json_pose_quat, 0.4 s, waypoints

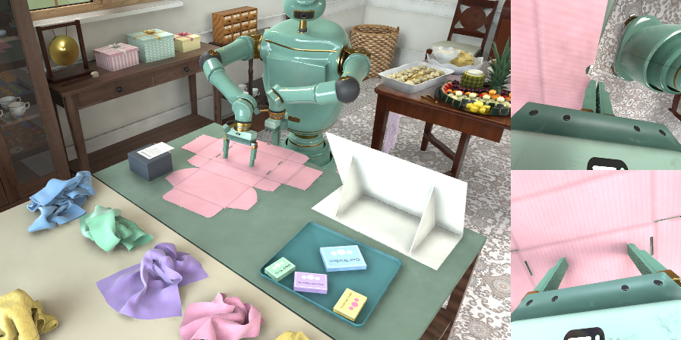R 600 -26 797, 22 -1 -98, -3 -100 0, 110. L 392 30 791, -4 -1 -100, -100 5 4, 3. Base. Camera 1829 748 1625, -74 -42 -52, -50 87 1
{"right": {"position": [0.600, -0.026, 0.797], "rotation": [0.001, 0.994, -0.012, 0.109], "gripper": 0.110}, "left": {"position": [0.392, 0.030, 0.791], "rotation": [0.018, 0.688, -0.725, -0.013], "gripper": 0.003}, "base": [0.000, 0.000, 0.000]}

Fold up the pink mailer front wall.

{"right": {"position": [0.599, -0.026, 0.784], "rotation": [0.002, 0.994, -0.011, 0.106]}, "left": {"position": [0.397, 0.030, 0.806], "rotation": [0.000, 0.688, -0.725, 0.005], "gripper": 0.007}}
